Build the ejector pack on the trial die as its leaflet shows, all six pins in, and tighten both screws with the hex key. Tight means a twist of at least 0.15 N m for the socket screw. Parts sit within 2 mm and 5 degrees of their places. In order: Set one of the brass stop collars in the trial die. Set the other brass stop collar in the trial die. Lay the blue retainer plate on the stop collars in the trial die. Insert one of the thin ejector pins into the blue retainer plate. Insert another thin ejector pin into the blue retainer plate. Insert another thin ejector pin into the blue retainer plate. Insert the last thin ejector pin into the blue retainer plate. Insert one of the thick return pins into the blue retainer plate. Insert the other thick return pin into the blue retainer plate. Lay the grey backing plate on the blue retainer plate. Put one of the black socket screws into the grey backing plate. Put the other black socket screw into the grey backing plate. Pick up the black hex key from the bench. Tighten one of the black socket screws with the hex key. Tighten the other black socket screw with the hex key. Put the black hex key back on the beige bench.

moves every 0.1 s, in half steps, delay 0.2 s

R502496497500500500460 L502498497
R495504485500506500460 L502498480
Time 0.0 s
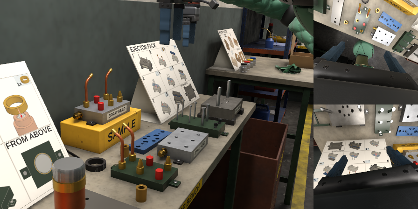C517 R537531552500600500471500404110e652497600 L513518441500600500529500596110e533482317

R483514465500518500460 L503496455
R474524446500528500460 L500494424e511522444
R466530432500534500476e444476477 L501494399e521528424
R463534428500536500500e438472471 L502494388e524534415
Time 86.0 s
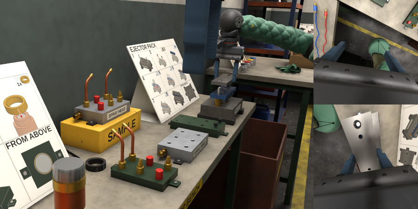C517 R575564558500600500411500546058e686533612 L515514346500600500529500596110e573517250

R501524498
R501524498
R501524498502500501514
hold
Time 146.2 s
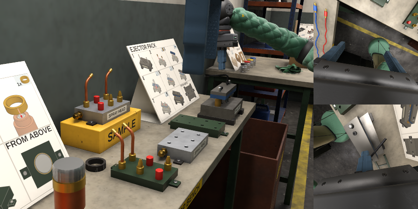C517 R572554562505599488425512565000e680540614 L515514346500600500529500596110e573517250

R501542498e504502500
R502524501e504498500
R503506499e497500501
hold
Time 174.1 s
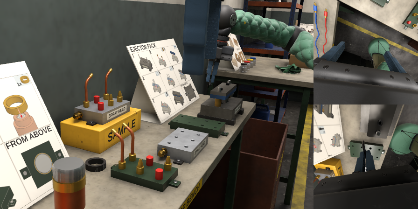C517 R553561532486599497598514488005e659526611 L515514346500600500529500596110e573517250

R424538452496472528500
R425538454496472528500
R423538453497472529500
R423536453497472529500
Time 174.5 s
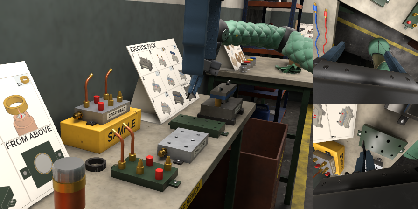C517 R537570522468594490594532507005e649527610 L515514346500600500529500596110e573517250

R422536451496472528500e442522492
R426536453496472528500e443524490
R429536455498474527500e442528489
R436546459498478524500e444532489
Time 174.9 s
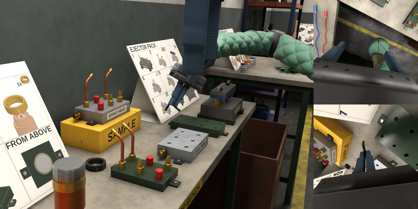C517 R520578511454586480583550525005e638531608 L515514345500600500529500596110e573517250

R451550469496482519500e457534491
R475546483497490512500e474532497
R493536496499496506500e487524499
R502518501e493514500
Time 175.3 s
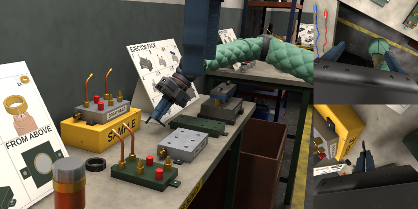C517 R506588502445578470569563536005e628536606 L515515345500600500529500596110e573517250

R503506502e492506498
hold
hold
hold
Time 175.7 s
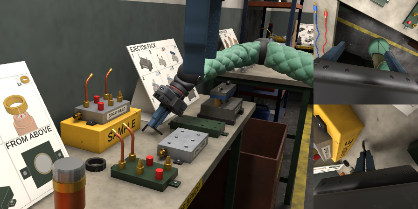C517 R505593501444576469567565537005e627539606 L515514345500600500529500596110e573517250

hold
hold
R502498504
hold
hold
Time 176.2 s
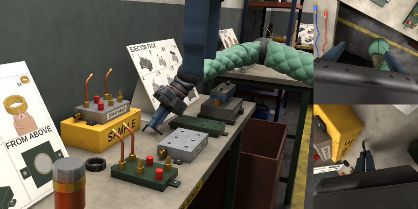C517 R505593501444576469567565537005e627539606 L515514345500600500529500596110e573517250

hold
R504498500500500500508
R504500500501500498500
R505502503505500491500
R507502504509500484500
R507504504513500477500
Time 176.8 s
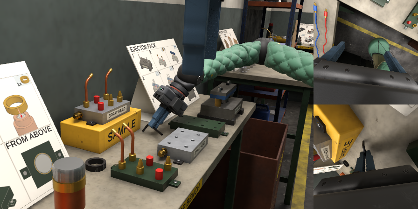C517 R505593501444577469567564537005e627539606 L515514345500600500529500596110e573517250

R510506503514500471500
R509508505516500468508
R510510506517500466500
R509508505518500464508e436464463
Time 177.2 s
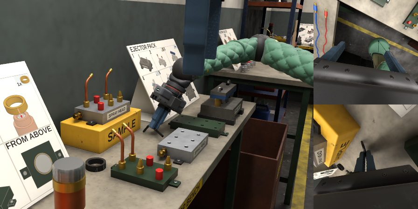C517 R506594502456587476576550542006e621535603 L515514345500600500529500596110e573517250

R509508505520500465500
R508506502518500469500
R506506501517500471500
R505508503515500474500
